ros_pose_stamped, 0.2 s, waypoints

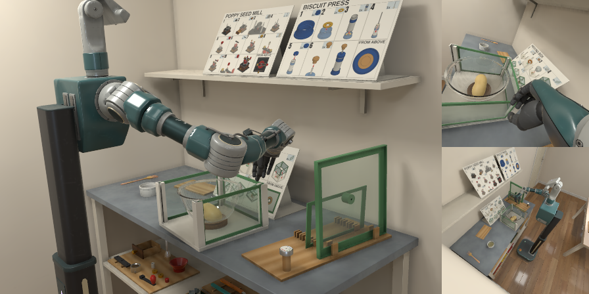R 502 -232 237, -15 23 -96, 57 81 10, 14, tips 15 32 124, 21 62 126, 4 61 125, -12 62 121, -27 64 109. Base. Camera -548 -1362 710, 60 76 -23, 77 -63 -5
pose: {position: {x: 0.5022, y: -0.2319, z: 0.2368}, orientation: {x: -0.293, y: -0.946, z: -0.087, w: 0.109}}
gripper: {position: 0.0139}
thumb: {thumb_x: 0.0148, thumb_y: 0.0323, thumb_z: 0.1243}
index: {index_x: 0.0209, index_y: 0.0616, index_z: 0.1256}
middle: {middle_x: 0.0040, middle_y: 0.0609, middle_z: 0.1253}
ring: {ring_x: -0.0123, ring_y: 0.0615, ring_z: 0.1213}
little: {little_x: -0.0270, little_y: 0.0644, little_z: 0.1093}
base: {forward: 0.0000, left: 0.0000, turn_left: 0.000}

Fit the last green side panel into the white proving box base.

pose: {position: {x: 0.5206, y: -0.2450, z: 0.2420}, orientation: {x: -0.370, y: -0.920, z: -0.092, w: 0.094}}
gripper: {position: 0.0141}
thumb: {thumb_x: 0.0146, thumb_y: 0.0325, thumb_z: 0.1243}
index: {index_x: 0.0209, index_y: 0.0617, index_z: 0.1256}
middle: {middle_x: 0.0040, middle_y: 0.0610, middle_z: 0.1246}
ring: {ring_x: -0.0123, ring_y: 0.0616, ring_z: 0.1213}
